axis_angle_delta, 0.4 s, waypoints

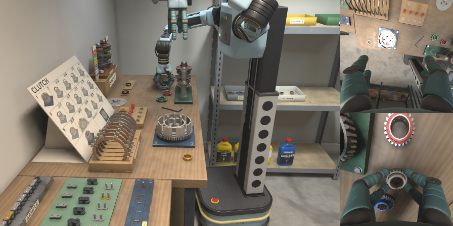R 412 -102 14, 0 0 -100, 99 17 0, 28, tips 20 -21 129, 19 23 130, -19 23 130, -19 -23 130. L 404 381 386, 0 0 -100, 0 -100 0, 112, tips 19 66 131, 19 -66 131, -19 -66 131, -19 66 131. Base. Camera 545 1430 561, -10 -90 -42, -99 11 0

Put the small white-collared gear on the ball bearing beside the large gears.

right position: -1.1 2.3 12.8; rotation: 0.63 0.77 -0.11 0.2; gripper: 1.3; thumb: -0.1 3.6 -2.2; index: 0.0 -5.2 -4.4; middle: 0.0 -5.3 -4.5; ring: 0.0 5.3 -4.5
left position: 0.0 0.0 0.0
base: 0.0 0.0 0.0
